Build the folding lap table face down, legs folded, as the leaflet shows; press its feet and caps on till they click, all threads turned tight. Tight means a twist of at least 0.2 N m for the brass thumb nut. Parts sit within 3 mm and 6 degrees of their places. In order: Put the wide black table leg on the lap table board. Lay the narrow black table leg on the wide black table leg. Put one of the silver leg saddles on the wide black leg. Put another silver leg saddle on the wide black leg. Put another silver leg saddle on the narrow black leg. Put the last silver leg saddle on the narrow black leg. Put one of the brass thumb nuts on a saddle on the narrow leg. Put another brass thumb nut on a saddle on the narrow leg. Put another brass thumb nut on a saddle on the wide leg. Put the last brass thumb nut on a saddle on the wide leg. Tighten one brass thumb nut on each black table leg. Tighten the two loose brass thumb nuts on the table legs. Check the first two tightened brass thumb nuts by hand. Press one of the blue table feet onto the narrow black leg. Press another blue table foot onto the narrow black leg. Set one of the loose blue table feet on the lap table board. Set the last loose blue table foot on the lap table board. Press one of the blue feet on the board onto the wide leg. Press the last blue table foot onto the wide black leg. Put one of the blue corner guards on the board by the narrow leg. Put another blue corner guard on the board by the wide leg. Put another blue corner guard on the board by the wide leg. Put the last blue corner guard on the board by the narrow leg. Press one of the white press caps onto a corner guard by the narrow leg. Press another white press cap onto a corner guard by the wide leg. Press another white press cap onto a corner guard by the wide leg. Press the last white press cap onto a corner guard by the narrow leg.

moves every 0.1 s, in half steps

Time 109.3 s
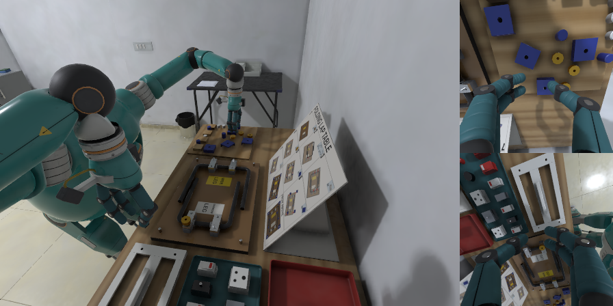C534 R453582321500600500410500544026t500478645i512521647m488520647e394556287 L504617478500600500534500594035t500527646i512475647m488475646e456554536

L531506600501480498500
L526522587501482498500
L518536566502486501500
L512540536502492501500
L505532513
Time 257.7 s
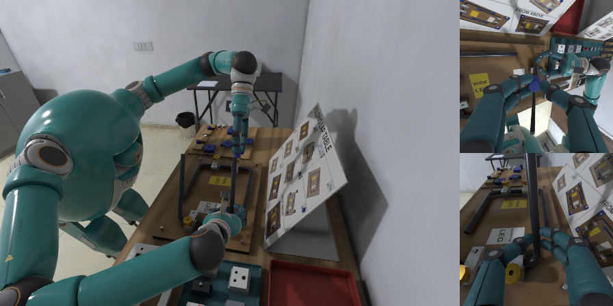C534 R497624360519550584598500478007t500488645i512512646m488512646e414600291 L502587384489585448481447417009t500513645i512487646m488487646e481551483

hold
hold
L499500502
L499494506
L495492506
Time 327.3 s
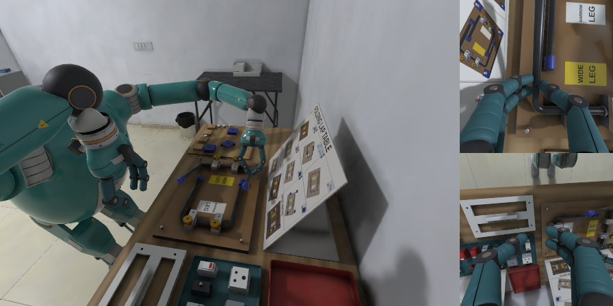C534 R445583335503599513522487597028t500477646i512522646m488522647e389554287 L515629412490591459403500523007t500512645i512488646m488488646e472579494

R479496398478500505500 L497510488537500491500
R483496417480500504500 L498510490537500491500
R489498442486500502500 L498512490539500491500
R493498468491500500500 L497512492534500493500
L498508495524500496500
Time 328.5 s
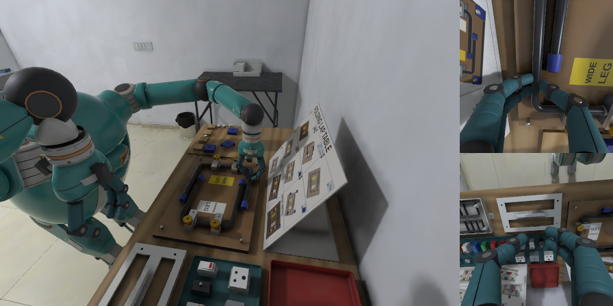C534 R442582318500600500522500598028t500477646i512522646m488522647e382555285 L514633410499600495403500523007t500512645i512488646m488488646e474573475

hold
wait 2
Lt500489495i500509497m500509497
Lt500501500i500501500m500501500
Lt500502500i500499500m500499500
Lt500502500i500497500m500497500
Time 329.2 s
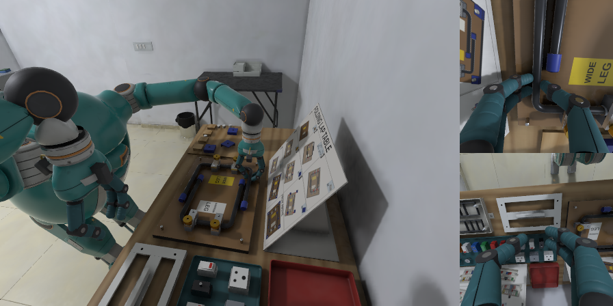C534 R442582318500600500522500598028t500477646i512522646m488522647e382555285 L514633410499600495403500523011t500515646i512487646m488486646e474573476

Lt500503500i500496500m500496500
Lt500509500i500492500m500492500
Lm500494500
hold
Lt500502499m500498500
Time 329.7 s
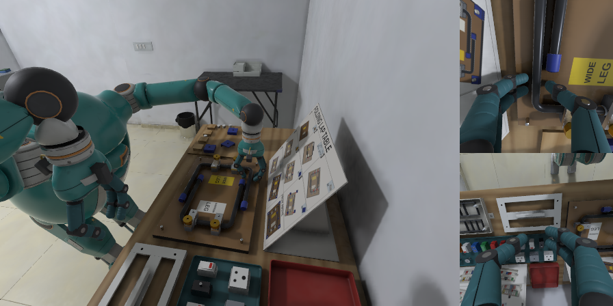C534 R442582318500600500522500598028t500477646i512522646m488522647e382555285 L514633410499600495403500523028t500523646i512479646m488479646e474573476

hold
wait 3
L500486500
L500468500
L500452500
L501446498
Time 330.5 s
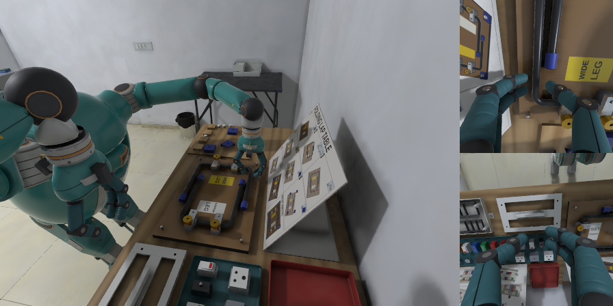C534 R442582318500600500522500598028t500477646i512522646m488522647e382555285 L514627410499600495403500523028t500523645i512478646m488479646e473570476

L500456500
L500470500
L500486500
hold
hold
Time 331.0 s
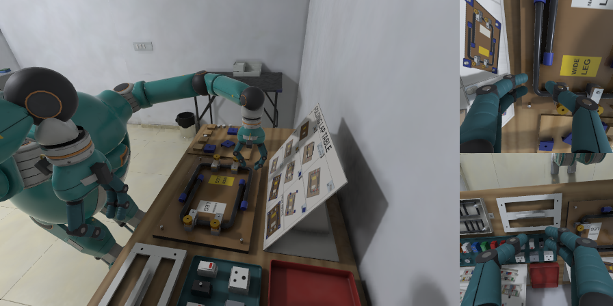C534 R442582318500600500522500598028t500477646i512522646m488522647e382555285 L514620410499600495403500523028t500523645i512478646m488479646e473567475

hold
Lt500503501i500497501m500497501
Lt500515505i500485504m500485504
Lt500531505i500471504m500466504
Lt500544500i500457500m500459501
Lt500537496i500461496m500462496
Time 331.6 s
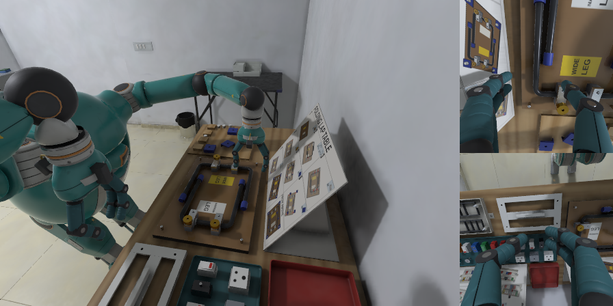C534 R442582318500600500522500598028t500477646i512522646m488522647e382555285 L514620410499600495403500523098t500559650i512445650m488444651e473567475

Li500474496
Lt500510497i500488497m500488497
Lt500505499
hold
Lt500501500
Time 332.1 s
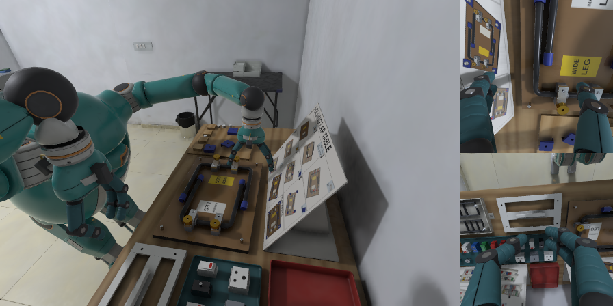C534 R442582318500600500522500598028t500477646i512522646m488522647e382555285 L514620410499600495403500523126t500576646i512426647m488426647e473567475

L498490505t500491500i500508500m500509500
Re502500501 L496470514500496500500t500487500i500512500m500512500e496478514
L489464534500484500500i500511500m500511500e493472539
L478474567502468501500t500491499i500511499m500510499
R500500500 L470488590504456502500t500493500i500511500m500511500
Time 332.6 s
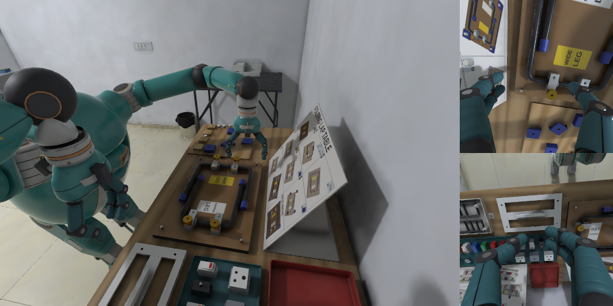C534 R442582318500600500522500598028t500477646i512522646m488522647e382555285 L510614420500600495400500507102t500561646i512442647m488442647e472562484

L468498600504452502500t500494500i500511500m500511500
L465506601503450503500t500494500i500512500m500512500
L465506601503450503500t500493499i500512496m500511497
L465506601504450502500t500493500i500512493m500511493
L463504600504450502500t500492500i500507494m500509492e450486589
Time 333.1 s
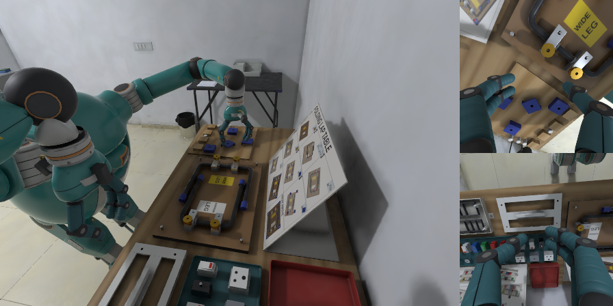C534 R442582318500600500522500598028t500477646i512522646m488522647e382555285 L501616448500600498408499461074t500551646i512460642m488460642e464561511

L464504598504450502500t500492497i500505493m500505493
L466506599502452501500t500491494m500503495
L469516591502456501500t500491490i500502496
L472528580502460501500t500494498i500502498m500503498
L481536557504472502500t500493503i500506498m500506498
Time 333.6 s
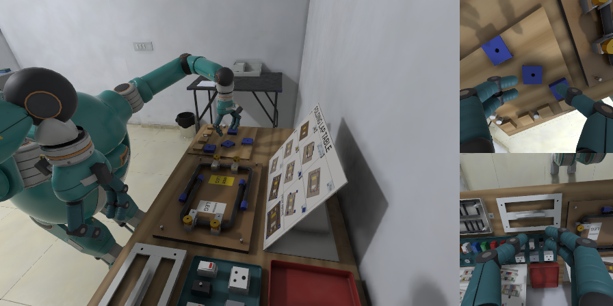C534 R442582318500600500522500598028t500477646i512522646m488522647e382555285 L493620471500600499431500427056t500538639i512465636m488465636e449560531

L491538529502486501500t500500501i500499500m500499500
L498530508t500498496i500499500m500499500
Lt500495496i500502500m500502500
Lt500500496i500499500m500499500
Lt500502497i500498500m500498500
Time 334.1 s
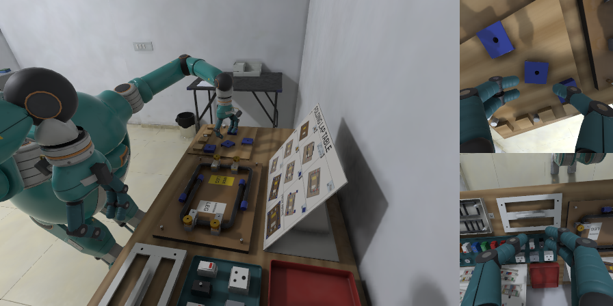C534 R442582318500600500522500598028t500477646i512522646m488522647e382555285 L492625474500600499434500425051t500534637i512466635m488467636e447561533

hold
L500500500
L500502500
L503516499
L506534496
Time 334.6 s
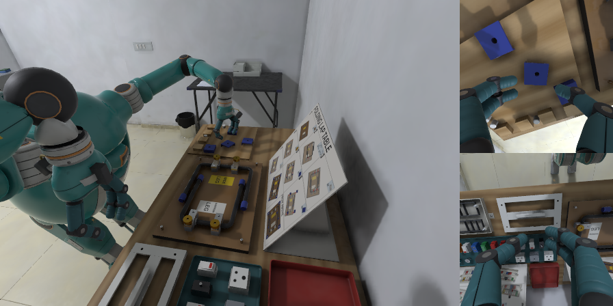C534 R442582318500600500522500598028t500477646i512522646m488522647e382555285 L492627473500600499434500425056t500537635i512464636m488464636e447562533

L506544496502502501500
L505544498
L503538499
L502532501e503502497
L500518500
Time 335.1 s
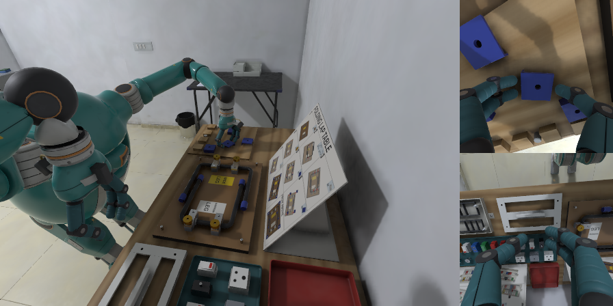C534 R442582318500600500522500598028t500477646i512522646m488522647e382555285 L493637473500600500433500426056t500537635i512464636m488464636e450565532

L500506500
hold
hold
Lt500498498i500504495m500504495
Lt500495495i500505495m500505495
Lt500495495i500505496m500505496
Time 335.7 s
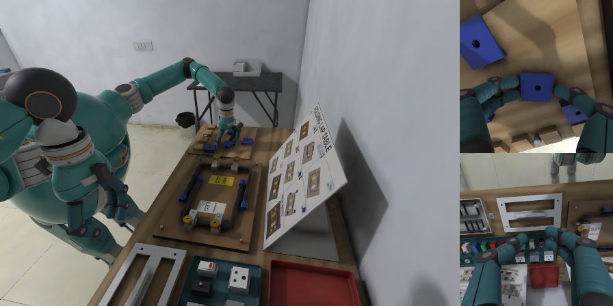C534 R442582318500600500522500598028t500477646i512522646m488522647e382555285 L493638473500600500433500426049t500534632i512468631m488468631e450564532

Li500505499m500504499
Li500505500m500505500
Lt500499500i500505500m500505500
Lt500503503i500502500m500505500
Lt500500501i500501499m500501499
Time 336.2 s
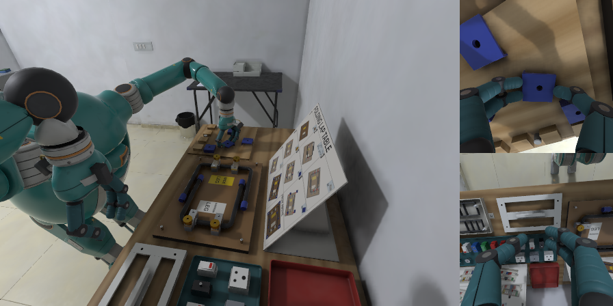C534 R442582318500600500522500598028t500477646i512522646m488522647e382555285 L493637473500600500433500426044t500534631i512473631m488473631e450564532

Lt500497500i500502499m500501499
Lt500495499
Lt500495498i500503500m500502500
hold
Li500503499
